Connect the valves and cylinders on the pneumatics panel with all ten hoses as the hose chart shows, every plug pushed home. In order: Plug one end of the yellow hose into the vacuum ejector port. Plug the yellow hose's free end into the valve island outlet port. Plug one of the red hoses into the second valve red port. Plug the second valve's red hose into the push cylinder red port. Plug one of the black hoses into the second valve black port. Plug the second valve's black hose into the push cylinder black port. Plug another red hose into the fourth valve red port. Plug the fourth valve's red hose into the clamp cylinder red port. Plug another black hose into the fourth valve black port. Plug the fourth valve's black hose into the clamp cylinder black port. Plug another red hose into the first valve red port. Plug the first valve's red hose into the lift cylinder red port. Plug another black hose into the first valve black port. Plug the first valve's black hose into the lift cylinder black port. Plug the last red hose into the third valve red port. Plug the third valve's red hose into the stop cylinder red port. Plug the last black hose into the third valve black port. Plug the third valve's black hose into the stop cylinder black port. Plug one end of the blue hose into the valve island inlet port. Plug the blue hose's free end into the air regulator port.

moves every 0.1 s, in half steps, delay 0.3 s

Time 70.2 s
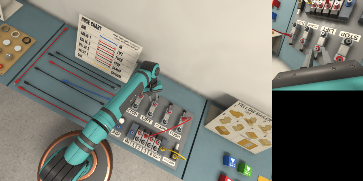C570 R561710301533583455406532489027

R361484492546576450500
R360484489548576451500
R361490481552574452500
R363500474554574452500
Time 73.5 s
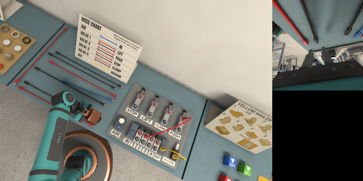C570 R474733271558577472544500590030

R498506499
R498500499
R498498499500500500470
hold
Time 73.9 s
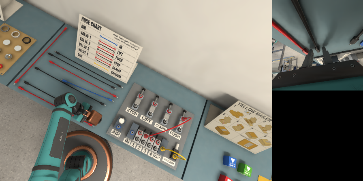C570 R474740271557577472544500590030

hold
hold
hold
hold
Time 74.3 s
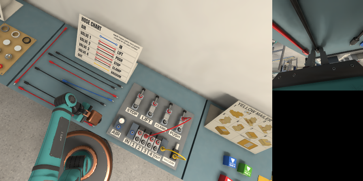C570 R474740271557577472544500590014

R503474497
R510446495503500499500
R526414492513504498500
R544402489527510496500
R557406487544520494500
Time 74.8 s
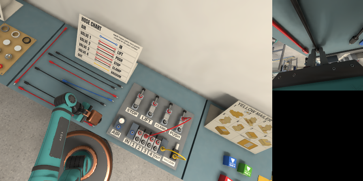C570 R475738271557577472544500590013

R563418489559528492500
R564430490569532495500
R564438490572534499500
R564444485571534502500
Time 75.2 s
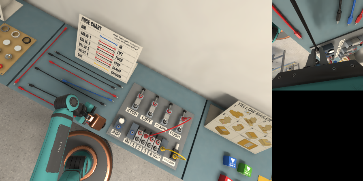C570 R483721269557580482552482584013

R563448483570534506500
R559454480562530510500
R556462477555528512500
R552470475551526513500
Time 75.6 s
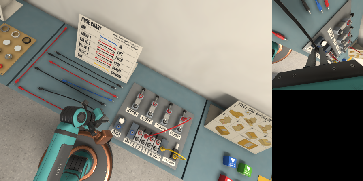C570 R495710267554584507568451555013

R549478474546524515500
R545484473541522516500
R542486474539520515500
R541488471537520516500
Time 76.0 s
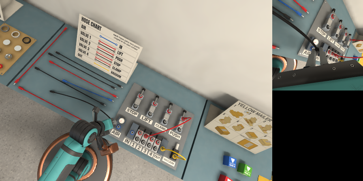C570 R505703263550582528580444523013

R539490471536518518500
R538494468534518520500
R540496469534518520500
R540496469533518521500
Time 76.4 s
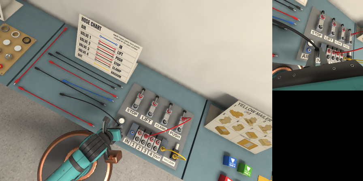C570 R513701258545579542587451499013

R540498469532516523500
R540498467532516523500
R544498464532514525500
R552498458530514525500
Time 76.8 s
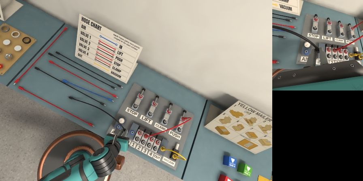C570 R521700252539573556592468478013

R557500454527512526500
R562504453526512523500
R573512452519508519500
R585524452511506510500
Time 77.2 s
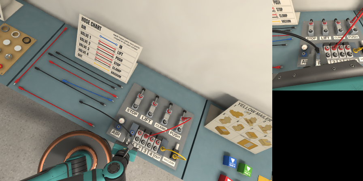C570 R529700245534568565593486466013

R585540467
R570556487
R542558501
R520552504
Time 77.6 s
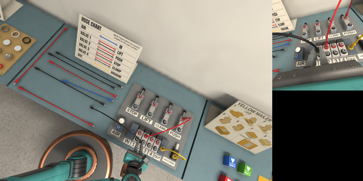C570 R543703237530564571592500461013

R506530502
R500514500
hold
hold
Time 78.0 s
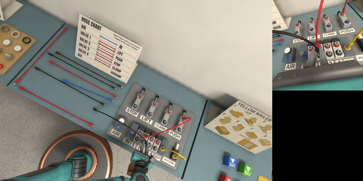C570 R551714237530564571592500461013

hold
R498508499
R498520499500498500500
R498526499
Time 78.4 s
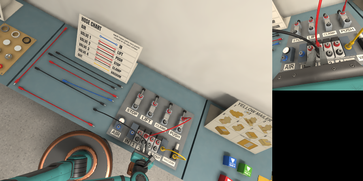C570 R551715237531564571592500460013

R499524497
R497518497
R498512499
R498508499
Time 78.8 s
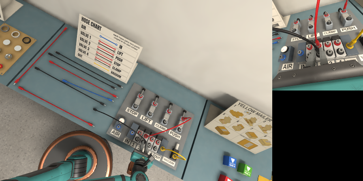C570 R551718237530564571592500461013

hold
hold
hold
hold
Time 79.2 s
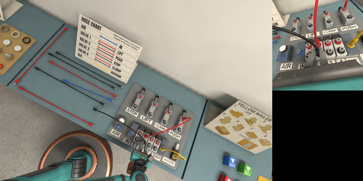C570 R551721237530563571592500461013

R498506499499500502500
R498512499497500501500
R500518500495500503500
R500522500
R500522500
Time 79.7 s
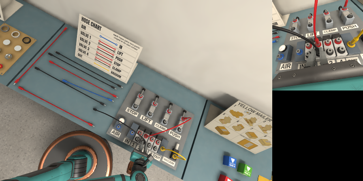C570 R551721237530564571592500461013

hold
hold
R498504499497500501500
R498494499500500500500
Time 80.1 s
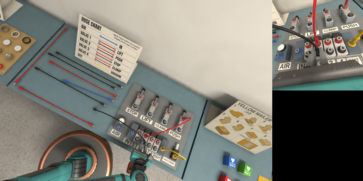C570 R551722237530564571592500461013

R498492499
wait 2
R499496497503500499513
R497496495
R490482480
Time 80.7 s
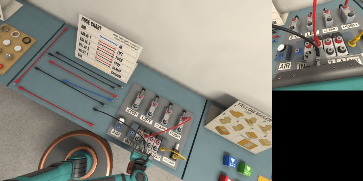C570 R551722237530565570592500461013

R482466460
R475452449
R468448449
R454442466497494497500
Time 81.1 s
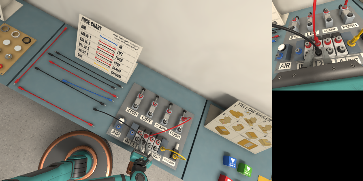C570 R550721235530564571592500461026

R435436485491486489500
R416432506477464469500
R406430517463442452500
R411438525456424441500
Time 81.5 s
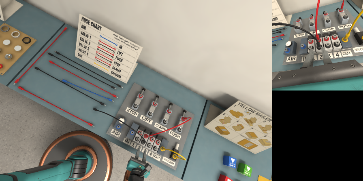C570 R545712227530564571592499462026

R421452529455416439500
R430466534456410441500
R431478536458406442503
R433488543461404445500
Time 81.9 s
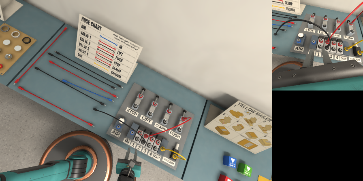C570 R527699231525572565594465503026

R434498546463404448500
R439506549468404451500
R443514551470404456500
R446520554473404460500
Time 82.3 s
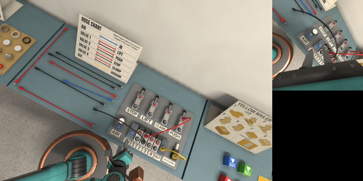C570 R516696237517580558561445557029

R448524556475402462500
R448526556477396463500
R445528558478392465500
R443528559481390468500
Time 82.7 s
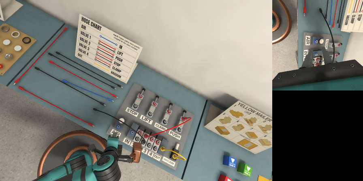C570 R504698248509588547489454588029

R441528558482388471500
R441530558485388476500
R441530558488386479500
R441530558491386482500
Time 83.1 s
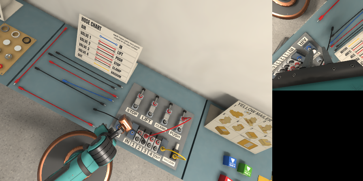C570 R493703258501593536425477562029

R441530558492384485500
R441534558493384489500
R442538561496384492503
R441546569499390497500
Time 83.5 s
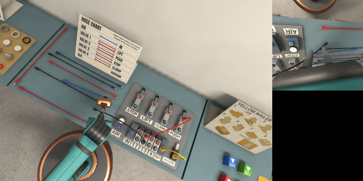C570 R482709269493597525400493495029

R440552579500400500500
R448554575501426503500
R460548565501458503500
R474532540501484503500
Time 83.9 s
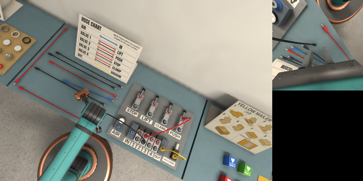C570 R473715279486598514423498436032

hold
R497504503501500503500
hold
hold
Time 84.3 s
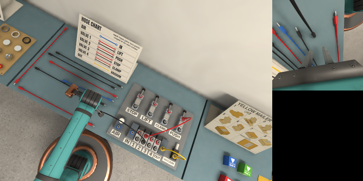C570 R465724291481598508451498413032

hold
R498498499
R503500499
R511510491499500502500
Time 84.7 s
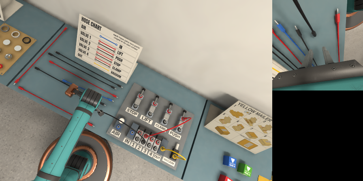C570 R464725292480598509451498413032

R523522487
R532534481501498504500
R534538480
R527540482501498503500
R519536487
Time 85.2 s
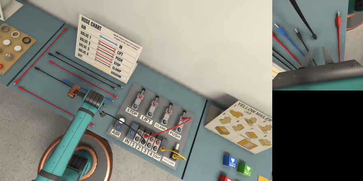C570 R467728290479597508451497413032

R511530493
R504522495
R501510496
hold
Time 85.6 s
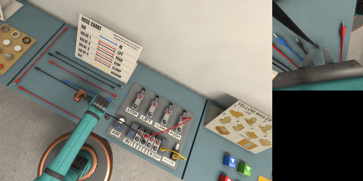C570 R472735288477597509452497413032

hold
R498498499500500500467
hold
hold
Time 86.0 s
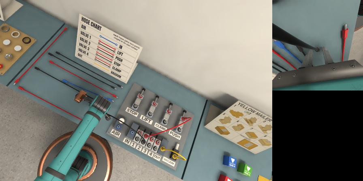C570 R473737287477597509452497412032

hold
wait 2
R503472497
R508444496
R526414498
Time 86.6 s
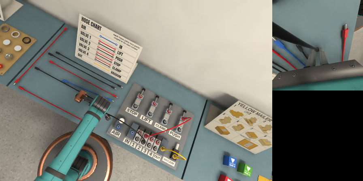C570 R473737287477597509452497412013

R546404501499500497500
R580412506496500494500
R609428509494500487500
R627446511490498480500
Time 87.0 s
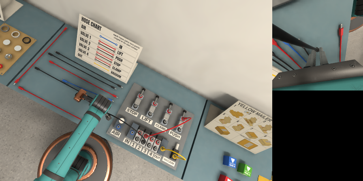C570 R474729287477597509452497412013

R633456512488498473500
R635460513485498468500
R635462511484498465500
R635466505484498465500
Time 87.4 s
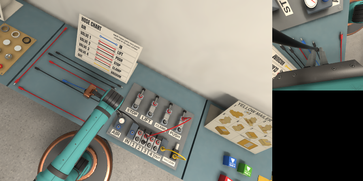C570 R496714289485599505452497412013

R636472497484498465500
R635482486484496467500
R637490476484496467500
R634496464484496465500
